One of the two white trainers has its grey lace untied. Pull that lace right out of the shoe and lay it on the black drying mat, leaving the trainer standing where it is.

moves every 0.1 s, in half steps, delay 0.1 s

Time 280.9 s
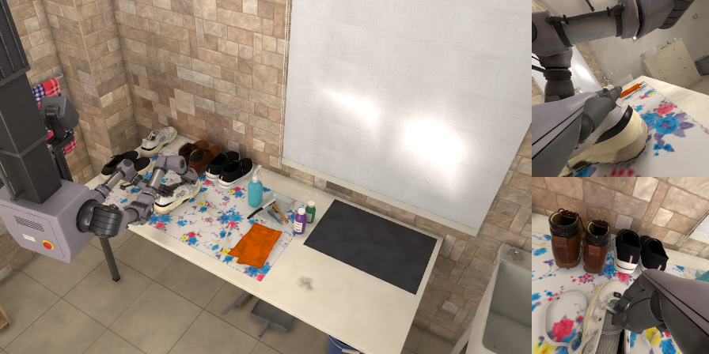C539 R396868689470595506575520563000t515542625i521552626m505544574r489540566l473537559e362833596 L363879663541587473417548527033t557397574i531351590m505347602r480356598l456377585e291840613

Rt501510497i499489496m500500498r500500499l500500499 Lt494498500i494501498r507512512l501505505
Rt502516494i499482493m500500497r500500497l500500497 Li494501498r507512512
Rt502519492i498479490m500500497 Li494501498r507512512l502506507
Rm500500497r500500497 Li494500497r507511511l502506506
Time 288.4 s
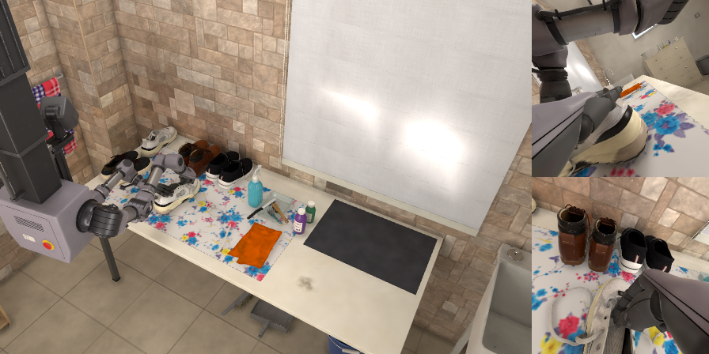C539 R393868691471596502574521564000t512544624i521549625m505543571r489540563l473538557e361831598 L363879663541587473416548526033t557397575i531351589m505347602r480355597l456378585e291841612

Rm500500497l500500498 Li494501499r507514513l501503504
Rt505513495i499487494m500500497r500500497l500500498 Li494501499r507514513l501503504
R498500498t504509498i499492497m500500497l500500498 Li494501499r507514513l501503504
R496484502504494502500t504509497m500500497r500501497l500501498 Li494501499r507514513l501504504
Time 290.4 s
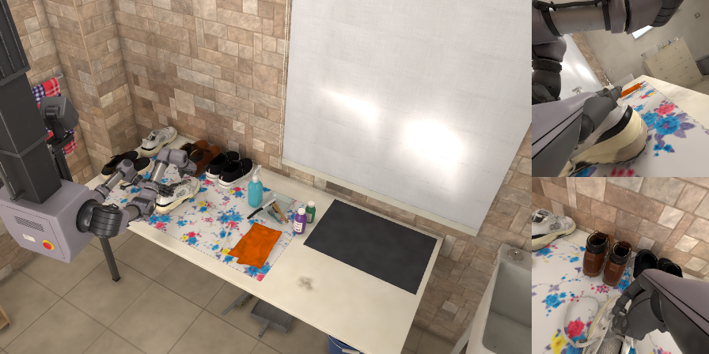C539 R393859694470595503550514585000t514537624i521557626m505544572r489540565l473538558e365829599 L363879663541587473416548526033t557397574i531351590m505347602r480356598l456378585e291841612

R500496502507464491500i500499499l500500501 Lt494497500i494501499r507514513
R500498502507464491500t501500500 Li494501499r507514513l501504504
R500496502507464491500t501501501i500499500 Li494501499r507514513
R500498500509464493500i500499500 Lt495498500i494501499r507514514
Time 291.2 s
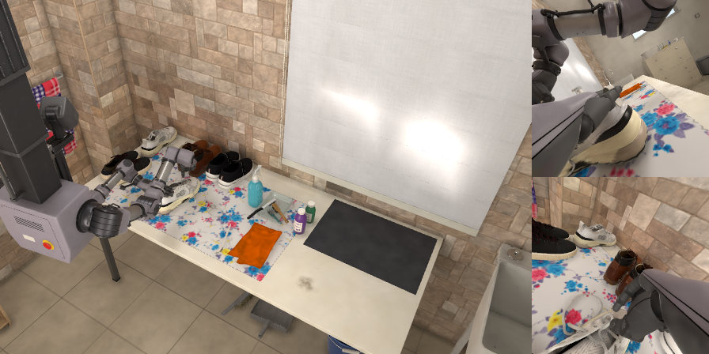C539 R394857696483599500501500600004t515533625i522560626m505544574r489540566l473538560e372827599 L363879663541587472416548526033t557397574i531351589m505347602r480355597l456378585e291840612

R500498500507464493500 Li494502499r507513513
R502496500507464491500 Li494502499r507514513
R500498500507464491500 Li494502499r507514513
R498496502507464491500 Li494502499r507514513
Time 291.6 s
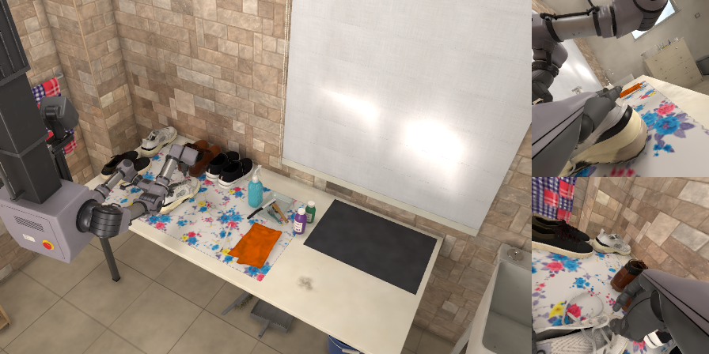C539 R395856697489599502475496597003t515533625i522560626m505544574r489540566l473538560e375823601 L363879663541587473416548526033t557397574i531351589m505347602r480355597l456378585e291840612

R498498502507464491500 Li494502499r507514513
R500498500507464493500 Li494502499r507514513
R500498498507474495500 Li494502499r507514513
Li494502499r507514513
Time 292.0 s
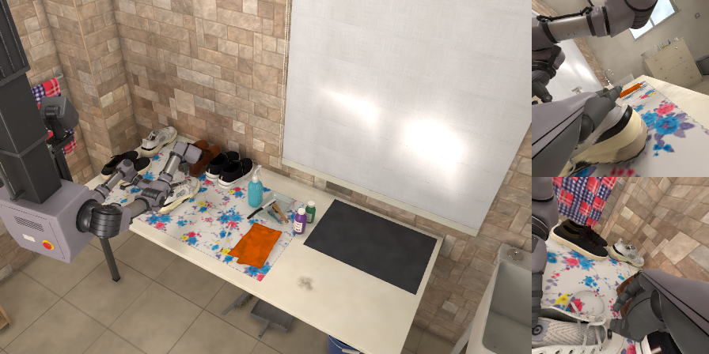C539 R396855698495600506448493585003t515533625i522560626m505544574r489540566l473538560e379817603 L363879663541587473416548526033t557397574i531351589m505347602r480355597l456378585e291840612

R496504498500498500500 Li494502499r507514513
R496504498 Li494502499r507514513
Li494502499r507514513
Rt500501500i500499500 Li494502499r507514513
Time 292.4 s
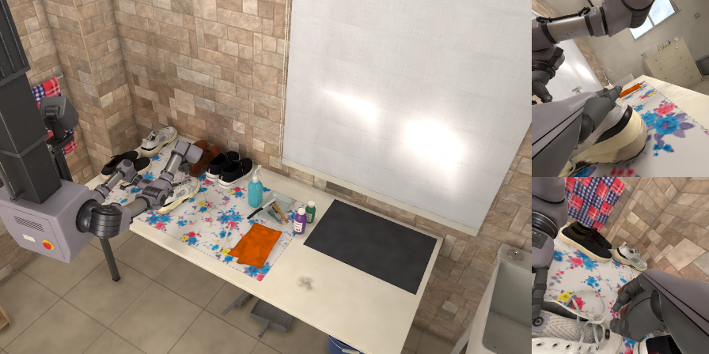C539 R396855698496600506446493584003t515533625i522560626m505544574r489540566l473538560e379817604 L363879663541587473416548526033t557397574i531351589m505347602r480355597l456378585e291840612

R493520489504496502500 Li494502499r507514513
R488544479509492507500 Li494502499r507514513
R488556479509494507500 Li494502499r507513513
R491548489 Li494502499r507513513
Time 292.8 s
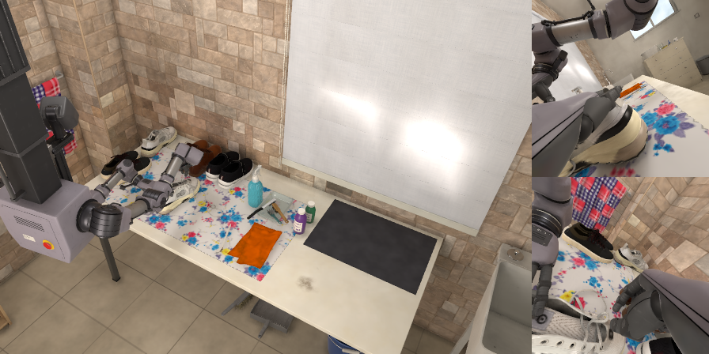C539 R395858696494599509444489582002t515534625i521559626m505544574r489540566l473538560e379821601 L363879663541587473416548526033t557397574i531351589m505347602r480355597l456378585e291841612

R494534497 Lt495499500i494502499r507514513
R496524498 Li494502499r507514513
Li494502499r507514513
R498506496 Lt495498500i494502499r507514513
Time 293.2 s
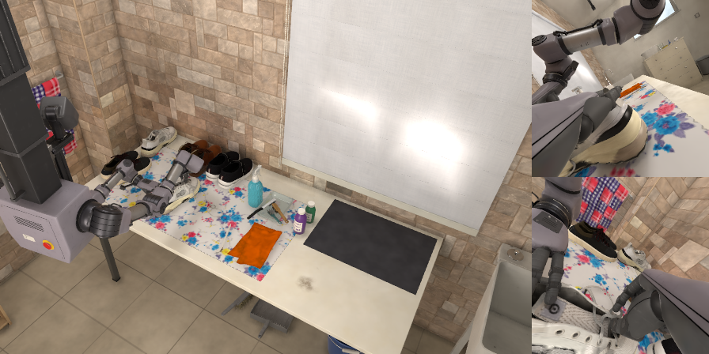C539 R394866695492599511443486581002t515534625i521559626m505544574r489540566l473538560e379824599 L363879663541587473416548526033t556397574i531351589m505347602r480355597l456378585e291840612

Rt500502500i500498500 Lt499500500i494502499r507514513
Rt500505500i499495500 Li494502499r507514513
Rt500506500i499494500 Lt498499500i494502499r507514513
Rt500506500i499493500 Lt499500500i494502499r507514513
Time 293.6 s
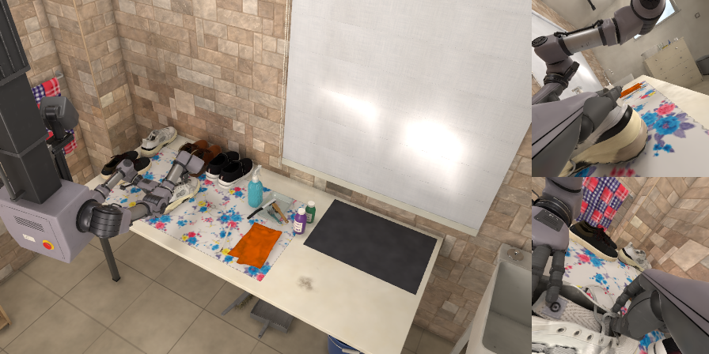C539 R394866695492599511443486581000t515537625i521556626m505544574r489540566l473538560e379825599 L363879663541587473416548526033t557397574i531351590m505347602r480355597l456378585e291840612

Rt500506499i500498499 Lt494498500i494502499r507513513
Rt500507500 Li494501499r507513513
Li494501499r507513513
Lt499500500i494502499r507514514
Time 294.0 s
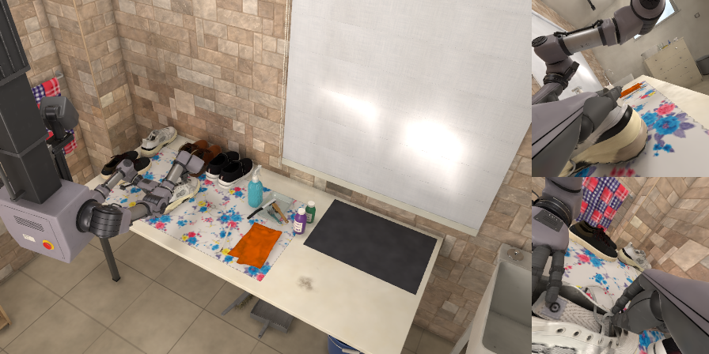C539 R394866695492599511443486581000t515542625i521555626m505544574r489540566l473538560e379825599 L363879663541587473416548526033t556397574i531351590m505347602r480355597l456378585e291840612

Rt501507497i499491498l500500499 Li494502499r507514514
R496504498t501509496i499488497m500500498r500500498l500500498 Li494501499r507514513
Rm500500497r500500497l500500497 Lt494497500i494501499r507513513
Rm500500497 Li494501499r507513512
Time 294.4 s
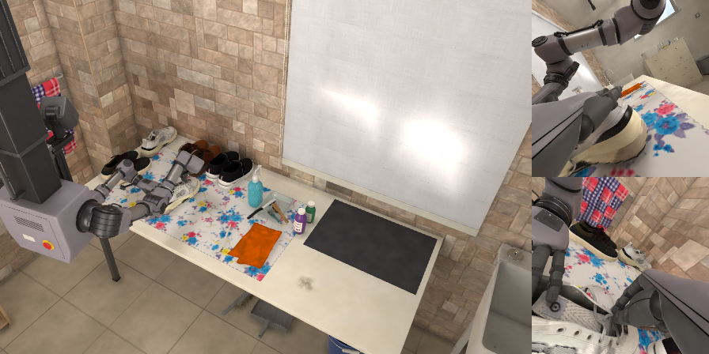C539 R394866695492599511443486581000t514544625i521554626m505544574r489540565l473538559e379825599 L363879663541587473416548526033t557397574i531351590m505347602r480355598l456378585e291841612

Rt502508497i499490496m500500497r500500497l500500498 Li494501499r507514513l502504504
Rt502509497i499489496m500500497r500500497l500501498 Lt495499500i494502499r507513513l502504504
Rt502510497i499488495m500500497 Li494502499r507514513l501503504
Rt503511496i499487494m500500497r500501498l500501498 Li494502499r507514513l502504505
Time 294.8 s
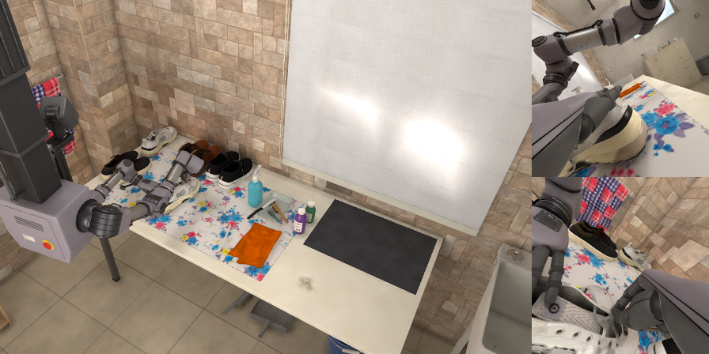C539 R394866696492599512443486581000t513546624i521552626m505544569r489541561l473538555e379825599 L363880663541587473416548526033t557397574i531351589m505347602r480355597l456379586e291840612

Rt504512496i499486494m500500497r500501498l500501498 Lt493498500i494502499r507514513l502503504
Rt504513495i499485494m500500497r500501498 Lt495498501i494501499r507514513l502504504
Rt504514494i499484493r500501498l500501498 Li494501499r507513513
R496498498496506502500m500501498r500501498 Lt494498500i494501499r507513513l501503504
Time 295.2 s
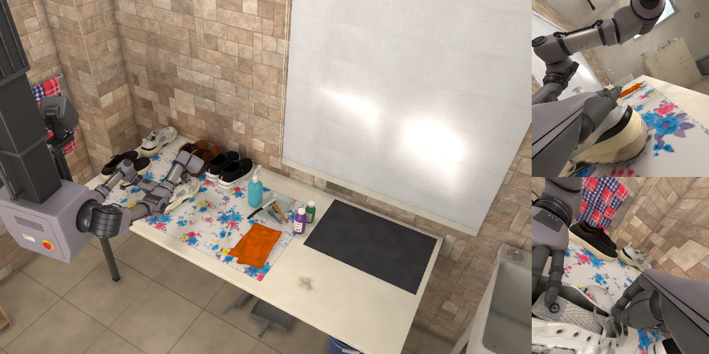C539 R394866696492599512443486581000t512547624i521551626m505544566r488542559l472539553e379825599 L363879663541587473416548526033t556397574i531351590m505347602r480355597l456378586e291840612

R494488499492518503500t505514495i499484493m500501498r500501498l500501498 Lt494498500i494501499r507514513l501502504
R494480501487528505500 Li494502499r507514513l501503504
R492476501487532505500t506513495m500500498 Lt495498500i494501499r507514513l502504505
R492476503488532503500r500500499 Li494501499r507513513l502507508
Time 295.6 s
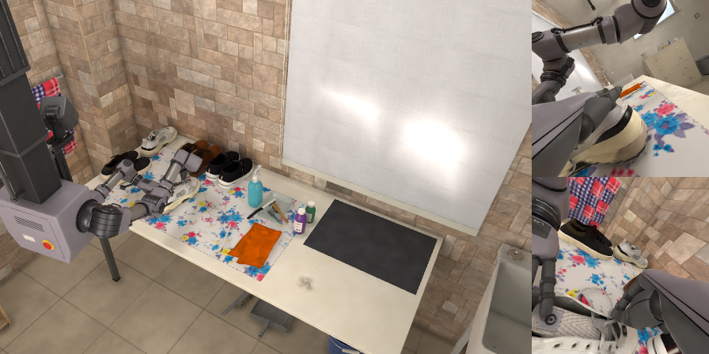C539 R393864696491599507453489588000t511548623i520548625m505545564r488543557l472540551e377825599 L363879663542587473416548526033t556397575i531351590m505347602r480356598l455376584e291840612

R492478501487530505500t506514495 Li494501498r507512512l502505505
R494484501490522503500 Li494501498r507512512l503508508
R496492498494512501500 Li494500497r507512511l502505505
Li494500497r507512511l502508508
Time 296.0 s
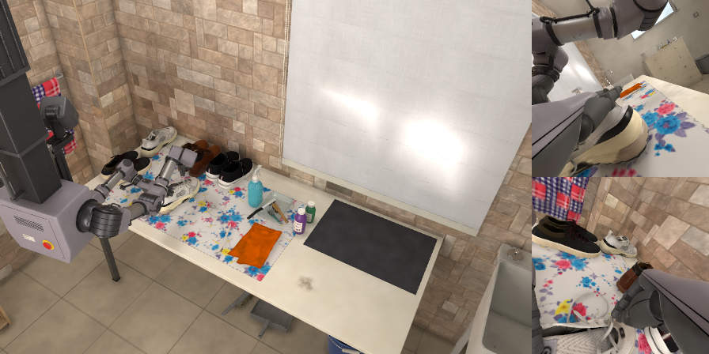C539 R392859697489599500473497596000t510548623i520548625m505546563r488543556l472541551e374824601 L363879663542587474417548527032t557397574i531352591m505347602r480357599l456378585e291841612

Rt504495501i500502501m500498503r500499504l500498503 Li494500497r507511510l502504504
Rm500498506r500498506l501498505 Li494500496r507511510l502504503
Ri500502501m500498508r500498507l501498506 Li494499496r507510510l502504503
Rt503500500i500499500m500500506r500499505 Li494499496r507510510l502504503
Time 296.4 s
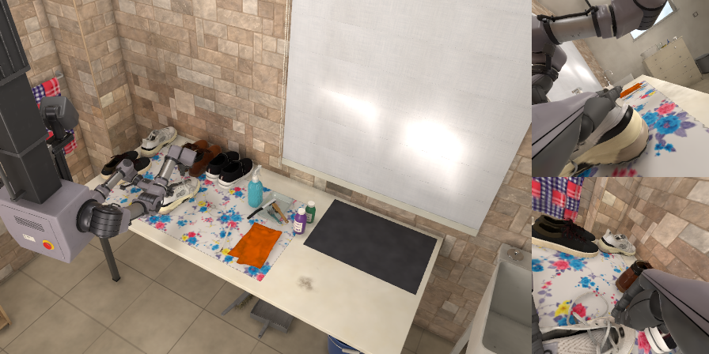C539 R392858696489599500474497596000t512544624i521550626m505544568r488541560l473538555e374824601 L363879663542587474417548527032t557397574i531352591m505347602r480357599l456378585e291841612

R496504498t503502499i500497499 Li494500496r507510510l502504503
Rt502502499i500498499 Li494500496r507510510l502504502
Ri500497499 Li494500496r507510510l502506505
R496502496t502503499m500500499r500500499l500500499 Li494500497r507510510l502504502
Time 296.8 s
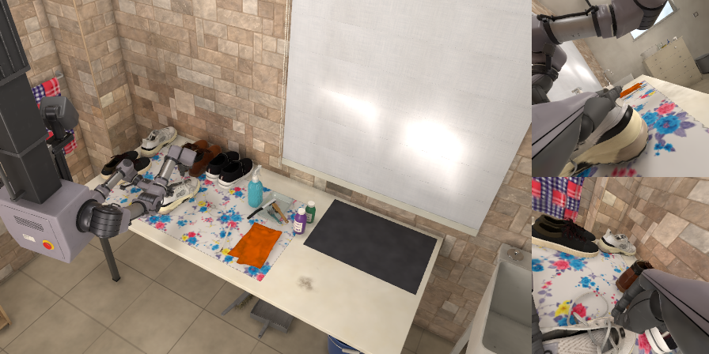C539 R392859697489599500474497596000t512544624i521550625m505544572r489540564l473538558e374824601 L363880663541587473416548527033t557397574i531351589m505347602r480355597l456378585e291841612

Rm500500498r500500498l500500498 Li494501498r507511511l501502501
Rm500500497 Li494501498r507511511l501500499
Rr500500498 Li494501499r507512512l501500499
Rt502502499 Li494502499r507512512l501501501
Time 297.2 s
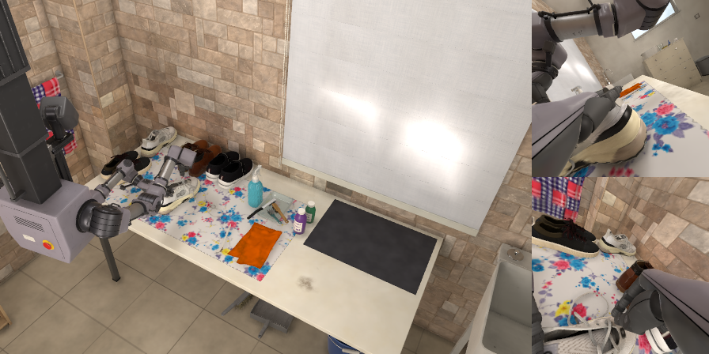C539 R392859696489599500474497596000t511544623i521550625m505544570r489541562l473538556e373824601 L363880663541587472416548526033t557396574i531350588m505347602r480354596l456379585e292840613

Ri500498499 Li494502500r508513513l501501502
Li494502500r508513513l501500502
Rt502502499 Li494502501r508514514l501500502
R503500494500510502500t502500499i500501500 Li494503501r508514514l501501502
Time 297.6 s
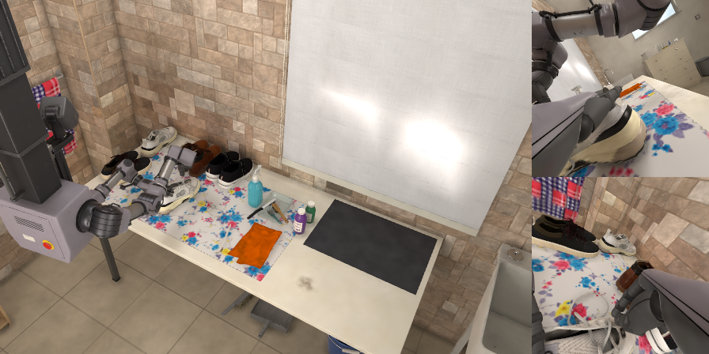C539 R392859696489599500474497596000t511544623i521550625m505544569r489541561l473538556e373824601 L363880663541587471416548526033t557396574i531350588m505347602r480354596l456378584e291840613

R507498493498526504500t502494500i501506501m500500503r500500503l500500502 Li494503501r508514514l501502503
R507496491497536506500t502488501i501511502m500500505r500500505l500500504 Li494503501r508514514l501502503
R507496491497538506500t501488501i501511501 Li494503501r508514514l501502503
R509496489495538506500 Li494503501r508515514l501502503
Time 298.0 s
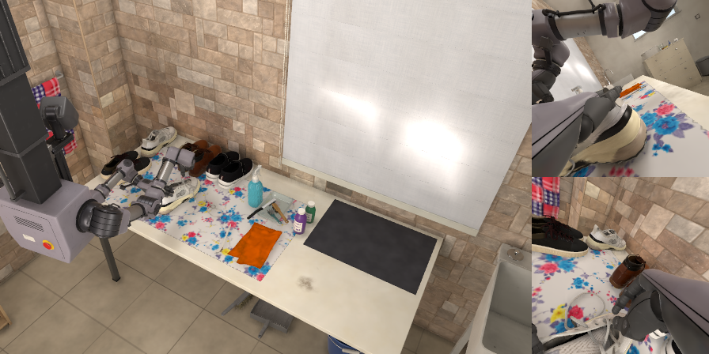C539 R393858695486599502492497600000t513536623i521557627m505544573r489540565l473538558e372827599 L363880663541587472416548526033t557396574i531351589m505347602r480354596l456378584e291840613

R509496491495538508500t500498500i500502499m500500501 Li494503501r508515514l501502503
R509496491497538506500t501500501 Li494503501r508515514l501502503
R509496489497538506500 Li494502501r508515514l501502504
R507496489495538506500t501501500 Li494502500r508515514l501503504
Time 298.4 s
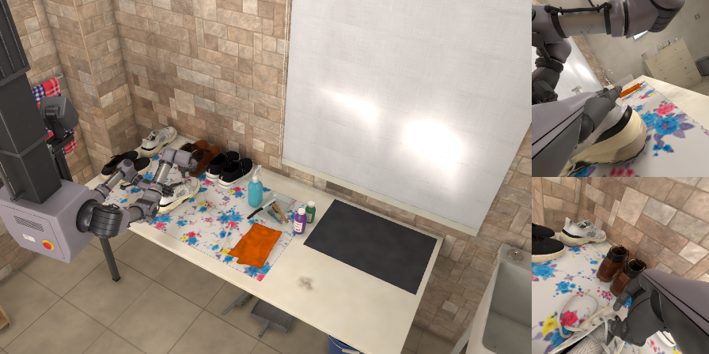C539 R396856694482598504520500598006t513532624i522561626m505544574r489541566l473538560e369830597 L363880663541587472416548526033t557397574i531351589m505347602r480355597l456377584e291840613

R507496491495538506500t501501500i500499500 Li494502500r508515514l502503504
R509496491495538506500 Li494502500r508515514l501502503
R509496489497540506500t501501500 Li494502500r508515514l502503504
R507496491497538506500 Li494502500r508515515l502504505
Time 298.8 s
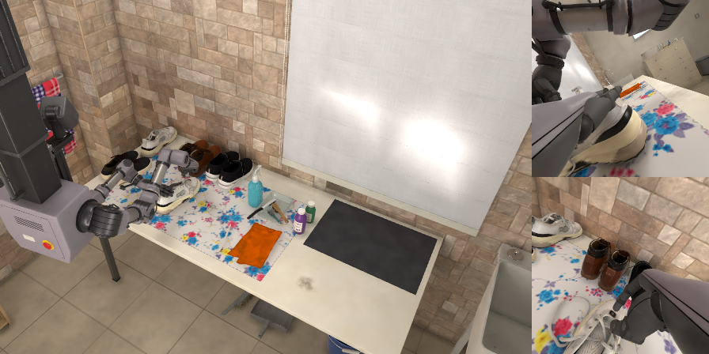C539 R398855692479598506546504588005t514533624i522560626m505544574r489541566l473538560e366831597 L363880663541587472416548526033t557397574i531351590m505347602r480355597l455376583e291840612

R507496491495538506500 Li494502500r508515515l502505506
R509496491495538508500 Li494502500r508514514l502504505
R509496489495538506500 Li494502500r508514514l502503504
R505498490498526504500 Li494502500r508514513l502503504
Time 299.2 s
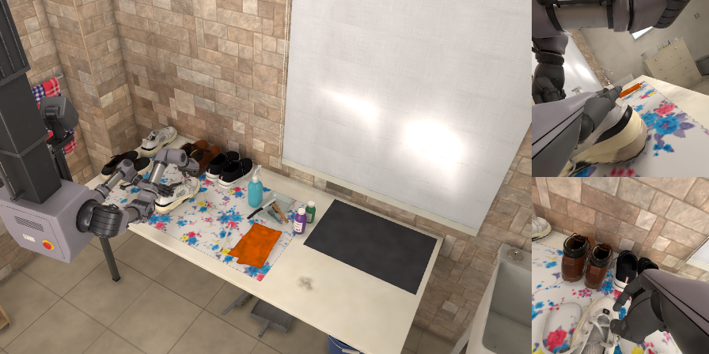C539 R400854691477597511571509570004t515533624i522560626m505544574r489541566l473538560e364831597 L363879663541587472416548526033t557397574i531351590m505347602r480355598l456377584e291840612

R499500494498512502500 Li494502500r508514513l502503504
Li494502500r508513513l502503504
R498500498500500500500 Li494502500r508514514l502503504
R498502498i500499500 Li494502500r508514514l502504504
R486524496495500506500t501501500i500498499 Li494502500r508513513l502504504
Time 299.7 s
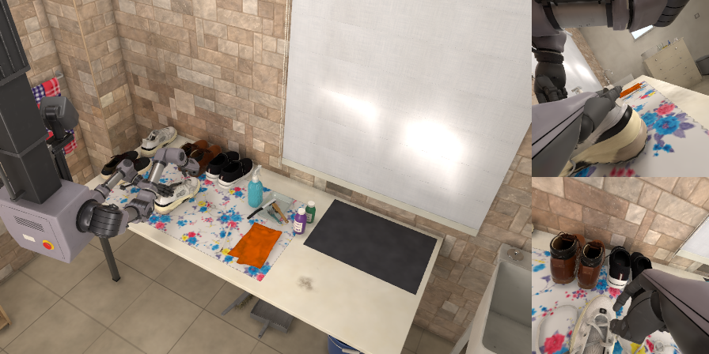C539 R400853691476597512575510566004t515533624i522560626m505544574r489541566l473538560e363831597 L363880663541587472416548526033t557397574i531351590m505347602r480355597l455377584e291840612

R468554495486498515500t501506499i500493498m500500499r500500499l500500499 Li494502500r508515514l502504505
R466568494486498515500t500501500i500499500m500500501r500499500l500499500 Li494502500r508515514l502504505
R478562498t500502499i500498499m500500499 Li494502500r508514513l502504505
R490546497t499498501i500503501m500500501r500500501 Li494502500r508513512l502504505
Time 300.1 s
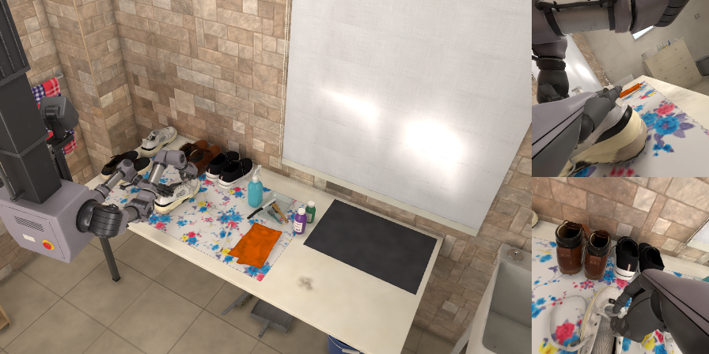C539 R396863690469595505573520565000t515536624i521556625m505544574r489540566l473537559e363831597 L363879663541587472416548526033t557397574i531351590m505347602r480355598l456378585e291840612

R494530497 Li494502500r508514513l502504505
R496516496t500499500i500501500 Li494502499r508514513l502504504
R496510496t501506498i500496499m500500498r500500498l500501499 Li494502499r508514513l502504505
Rt501507498i500495499m500500497r500500497l500500497 Li494502499r508514513l502504504
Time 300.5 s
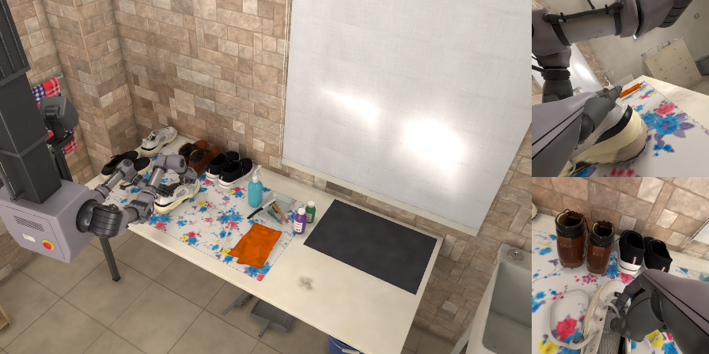C539 R395868690469595505573520565000t515535624i521556624m505544575r489540566l473537560e362832596 L363879663541587472416548526033t557397574i531351590m505347602r480356598l456378586e291840612

Rm500500497 Li494502499r508514513l502504504
Rt500507498i499493497m500500497r500500497l500500497 Li494502499r508513513l502504504
Rt500507498i499492497m500500497r500500497l500500498 Li494502499r508513513l502504504
Rt501507498m500500497l500500498 Li494501499r508513513l502504505
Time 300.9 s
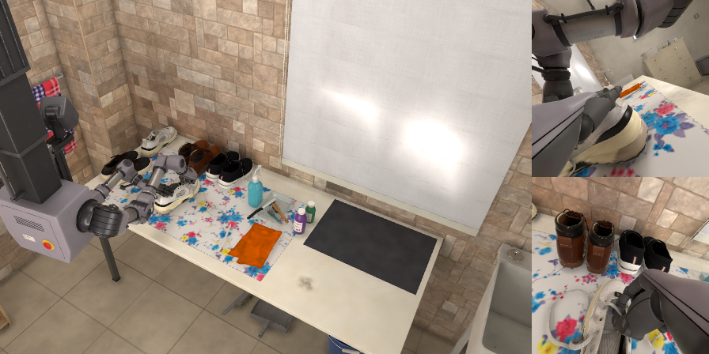C539 R395868690469595505573520565000t515542622i521552623m505544571r489540563l473537556e362832596 L363879663541587472417548526033t557397574i531351590m505347602r480355597l456379586e291840613

Rm500500497r500500497l500500498 Li494502499r508514513l502504505
Ri499493497m500500497l500501498 Li494501499r508514513l502504505
Rt501506498m500500497r500501497l500501498 Li494501499r508514513l502503504
Rm500500497r500501497l500501498 Li494501499r508513513l501502503
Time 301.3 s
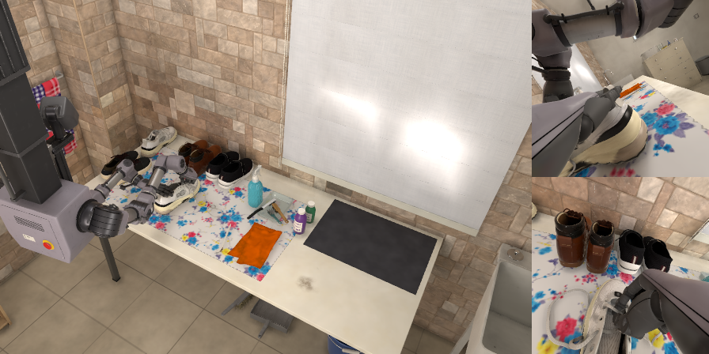C539 R395868690469595505573520565000t515543622i521551623m505544567r489540560l473538554e362832596 L363879663541587472417548526033t557397574i531351590m505347602r480356598l456379586e291840612

R494494501502496502500m500500497 Li494501499r508513512l501502503
R489480507504492504500r500501498l500501499 Li494501499r508513512l502503504
R487470513504488504500m500501498l500501499 Li494501499r508514513l502503504
R488468515504486504500r500502499 Li494501499r508513513l502503503
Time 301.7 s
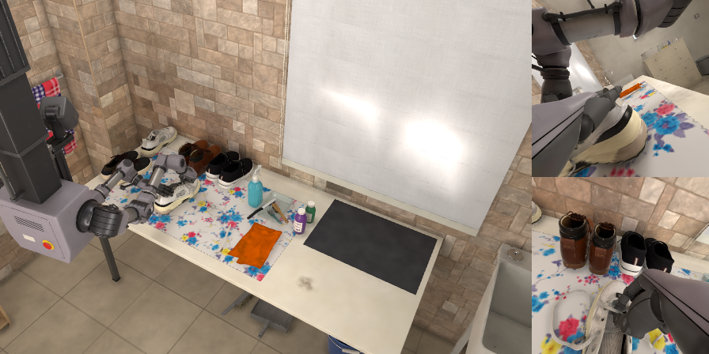C539 R394866691468595505571520567000t514543622i521551623m505544564r488541557l473539552e363832597 L363879663541587472416548526033t557397574i531351590m505347602r480355597l455377584e291840612

R491476511504490504500l500501499 Li494501499r508513513l502503504
Li494501499r508513513l502504504
Li494502499r508514513l502504505
Li494502499r508514513l502505505
